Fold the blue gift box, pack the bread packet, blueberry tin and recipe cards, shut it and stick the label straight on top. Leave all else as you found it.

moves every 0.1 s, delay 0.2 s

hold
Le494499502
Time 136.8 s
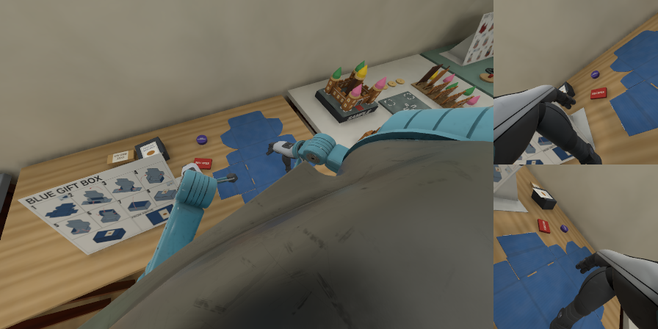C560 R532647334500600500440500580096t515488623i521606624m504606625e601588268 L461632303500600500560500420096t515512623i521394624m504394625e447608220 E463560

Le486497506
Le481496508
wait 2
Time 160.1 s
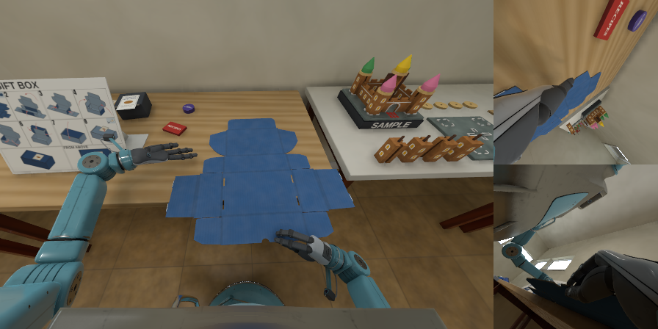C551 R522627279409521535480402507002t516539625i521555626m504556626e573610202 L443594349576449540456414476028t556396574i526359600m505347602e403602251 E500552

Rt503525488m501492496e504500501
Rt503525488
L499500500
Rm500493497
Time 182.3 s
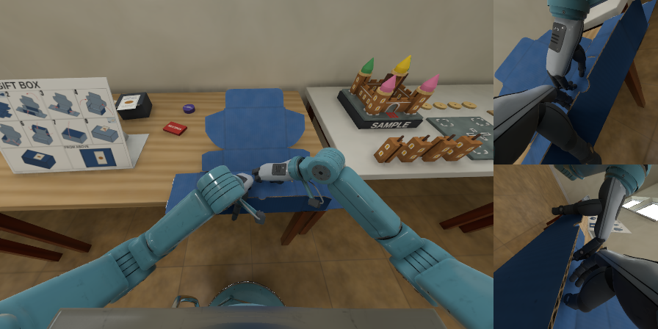C551 R516621326494593537402488513028t518525625i521568625m504568625e590600259 L496621307491599493466491406096t516511624i522395624m504398626e434607262 E500552

R518470496504509501500t502479498i500513500m500513500 Lm503492500
R526467492508517500500t492492499i500512500m500512500
R533471489511523499500t490500500 Lt499500499m503491500
R536474489512527499500t492506500e509507468 Lt499499499
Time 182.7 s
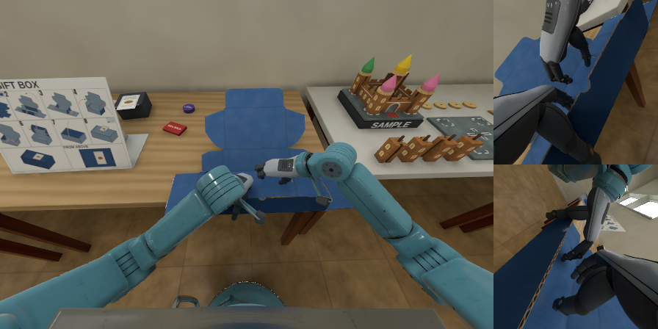C551 R522612324496591541403486522059t525505625i521579625m504580625e595599256 L495621307491599493466491406096t515510623i522395624m504398626e434607261 E500552

R535479495511527500500t496504500e501510471 Lm503491500
R531488505508524501500 Lt499498500m503490500
R525496510502519505500 Lt499497501
R520500506496513509500 Lt500496501
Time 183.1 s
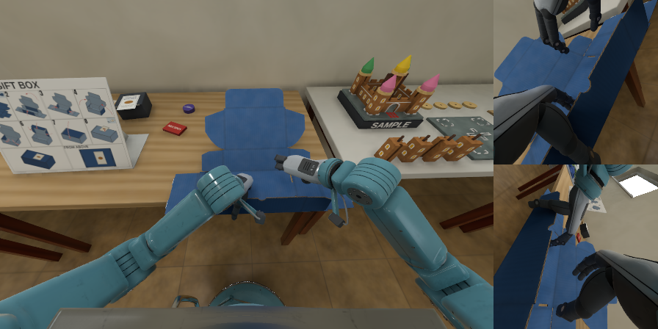C551 R537601321514584553417481553061t516509625i521584625m504584625e597602245 L495621307491599493466490406096t515509623i522395624m504397625e434607262 E500552

R517502499492508513500 Lt500495501m503490500
R515502495491506514500 Lt500497501
R513502494490506515500 Lm503489500
R512502493490505515500
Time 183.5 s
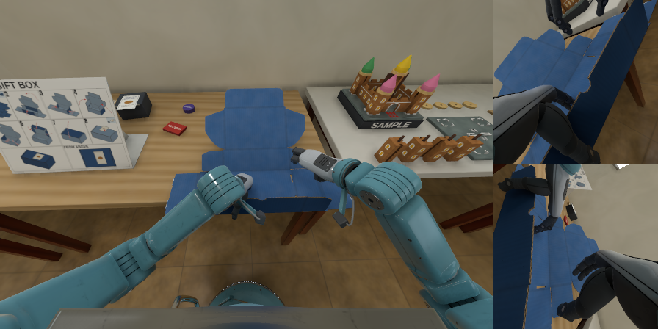C551 R545601321511588545431473567060t515509625i521584625m504584625e599603240 L495621307491599493466490406095t515506624i522395624m504397625e434607262 E500552

R512503493490505515500
R512504496490505515500 Lm503488500
R512505499490506515500 Lt499500499
R512506501490506515500
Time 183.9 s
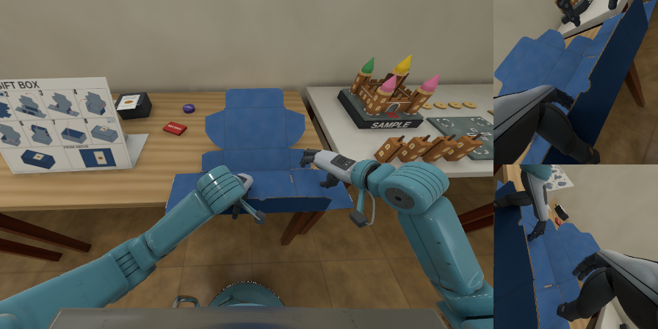C551 R549601318496594534441470575060t515509625i521584625m504584625e601602235 L495621307491599493466490406095t516506624i522395624m504397625e434607262 E500552

R512507502490505515500
R513507503490505515500 Lm503487500
R513507503490506515500
R513507502490506515500
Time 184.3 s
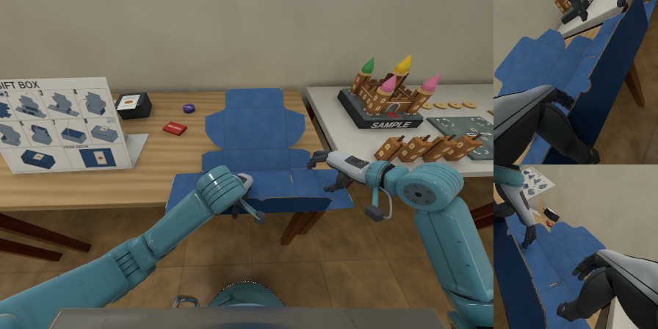C551 R554603316475595521456470585060t515509625i521584625m504584625e602602230 L495621307491599493466490406095t516506623i522395624m504397625e434607262 E500552

R513508502490505515500 Lt500500501
R513508502490505515500e495504495 Lm503486499
R512508503490506515500e494504496
R512508502490506515500e495503496 Lt500499500
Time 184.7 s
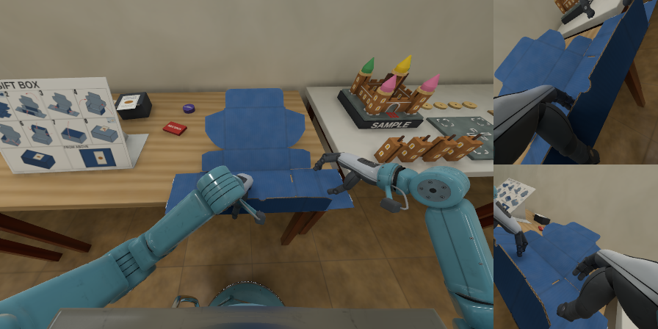C551 R558605316458590512468473591060t515509625i521584625m504584625e602602228 L495621307491599493466490406095t515506623i522395624m504397625e434607262 E500552

R513508502490505515500
R513509502490505515500 Lm503486499
R512509502490506515500 Lt500499500m503485499
R512509501490506515500
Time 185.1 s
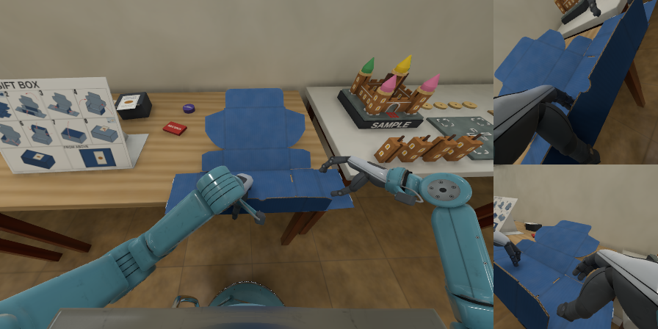C551 R562608316439579504480480596060t515509625i521584625m504584625e600603226 L495621307491599493466490406095t516506624i522395624m504396625e434607262 E500552

R512508501490505515500
R512508500490505514500
R509509494491504512500
R505509483493503509500
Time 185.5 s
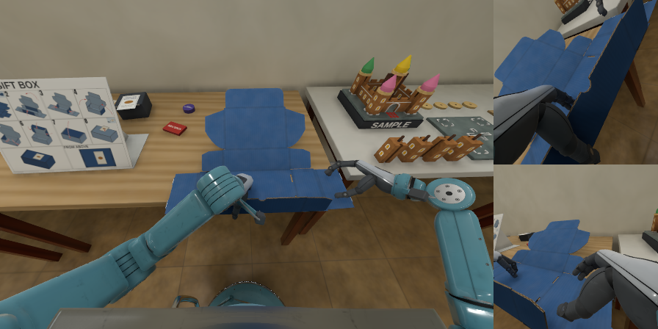C551 R566610315423564499491491599060t515509625i521584625m504584625e598604225 L495621307491599493466490406095t516506623i522395624m504396625e434607262 E500552

R497508477496502506500 Lm503484498
R487506478
R477504488
R470502501
